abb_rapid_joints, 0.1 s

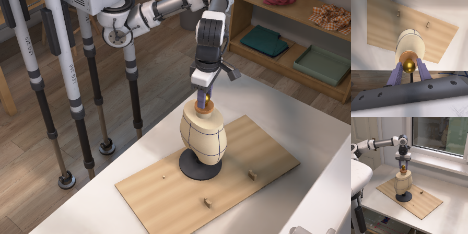R joints -42 115 76 98 62 99 -76, 695 -107 306, -1 -1 -100, 25 -97 1, 38. Torso joints 614. Base. Camera 1187 -836 1121, -45 54 -71, 77 64 0
MoveAbsJ [-42.1,115.1,75.7,98.3,62.0,99.0,-76.0], vmax, fine, tool0;
g_MoveTo 37.9;
Set_torso [614.4];
Set_base [0.0,0.0,0.0];

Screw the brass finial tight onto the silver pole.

MoveAbsJ [-41.9,114.5,75.2,98.3,62.5,99.6,-75.9], vmax, fine, tool0;
g_MoveTo 23.9;
Set_base [0.1,0.0,0.0];
